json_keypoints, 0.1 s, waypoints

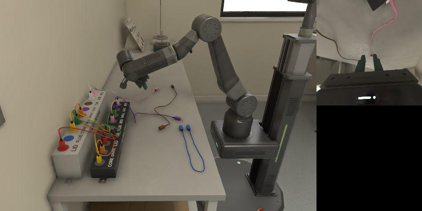R 563 -66 93, -27 -56 -78, 87 -50 6, 23. Base. Camera 494 1053 567, -1 -89 -46, -100 1 0
{"arm": {"points": [595.0, 1.1, 186.8, 544.3, -55.6, 91.5, 581.3, -76.7, 94.0]}, "base": [0.0, 0.0, 0.000]}

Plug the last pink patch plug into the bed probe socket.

{"arm": {"points": [592.8, -16.9, 148.5, 536.9, -83.7, 63.2, 575.5, -102.0, 62.9]}, "base": [-0.2, 0.1, 0.000]}
